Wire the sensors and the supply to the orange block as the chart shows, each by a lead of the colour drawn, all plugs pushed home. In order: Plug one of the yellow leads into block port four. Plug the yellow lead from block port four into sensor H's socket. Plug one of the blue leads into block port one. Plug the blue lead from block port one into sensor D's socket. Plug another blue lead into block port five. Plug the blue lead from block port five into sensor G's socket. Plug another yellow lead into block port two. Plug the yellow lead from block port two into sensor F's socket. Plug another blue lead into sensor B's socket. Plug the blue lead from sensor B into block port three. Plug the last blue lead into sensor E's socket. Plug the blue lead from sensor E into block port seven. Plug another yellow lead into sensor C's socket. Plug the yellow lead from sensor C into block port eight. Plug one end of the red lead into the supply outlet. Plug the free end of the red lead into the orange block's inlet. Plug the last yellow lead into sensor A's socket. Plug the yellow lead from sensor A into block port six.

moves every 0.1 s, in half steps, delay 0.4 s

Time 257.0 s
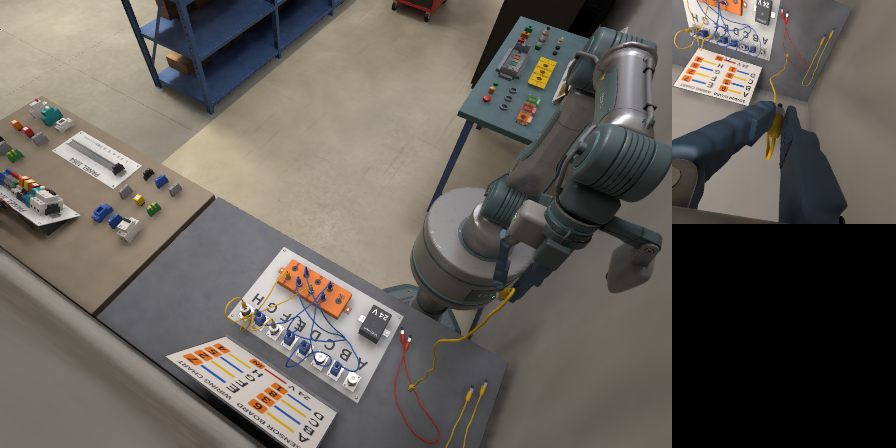C557 R580643312486596476586500448012e633599410

R518498515
R536500525502500499500
R548504532
R548512532
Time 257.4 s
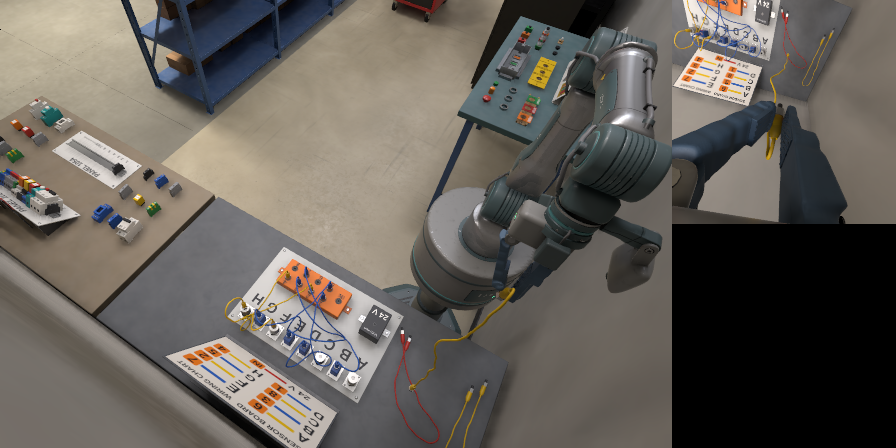C557 R580643312486596476586500448012e633599410

R545518529502498496500
R544524527
R543530528
R544534530502500499500
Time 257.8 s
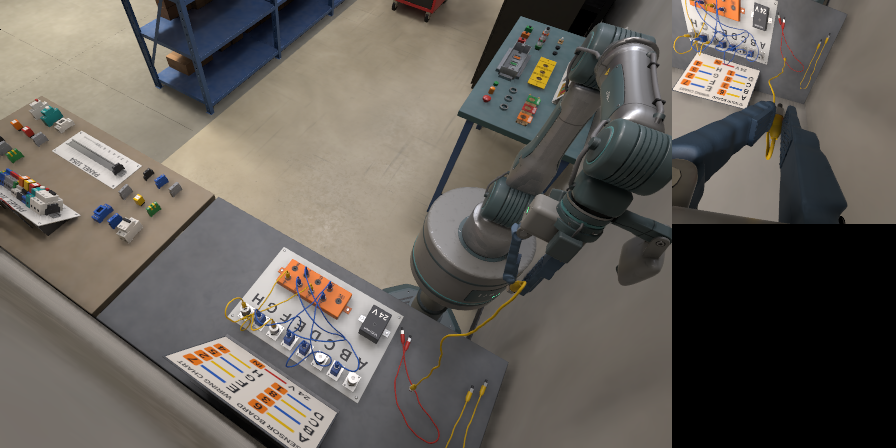C557 R588644317486596477585500448012e636600417

R545538532503500498500
R544542530
R544544527502500496500
R545542529
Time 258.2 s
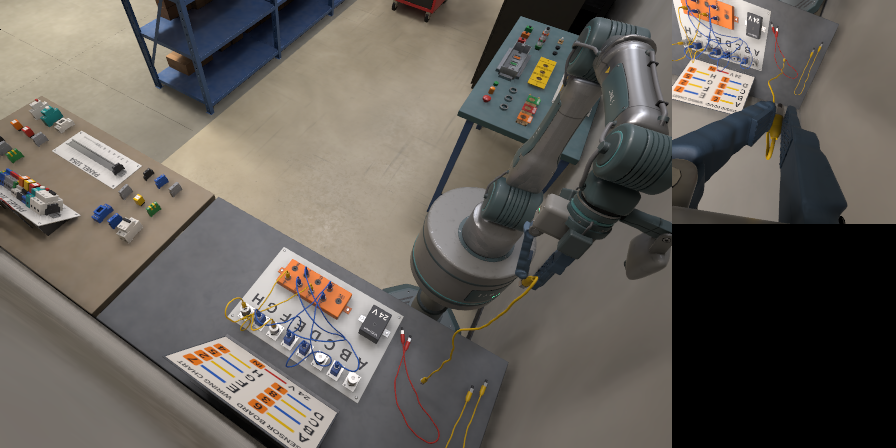C557 R597650323487597478586500449012e638602425

R544538530
R544532530502500499500
R543524528503500498500
R541516525
